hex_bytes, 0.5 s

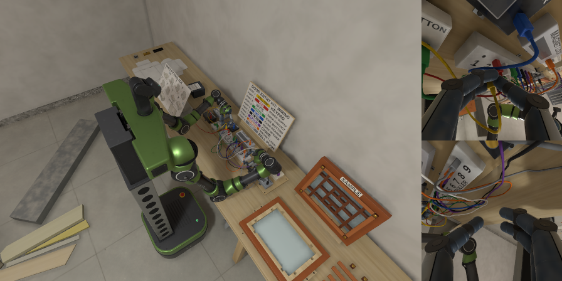R 223 1197 794, -52 78 35, -15 32 -94, 23, tips 0 -20 146, 12 19 147, -12 19 146. L 118 1264 1129, 7 72 -69, 92 -32 -24, 0, tips 0 10 146, 12 0 143, -12 -12 146. Base. Camera 1360, 0 79 62, 100 0 0

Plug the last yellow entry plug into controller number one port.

800800800800800800D178008008008008008008008008008077FE804800800800FFF8007D27DE8008008008007D1824800800800
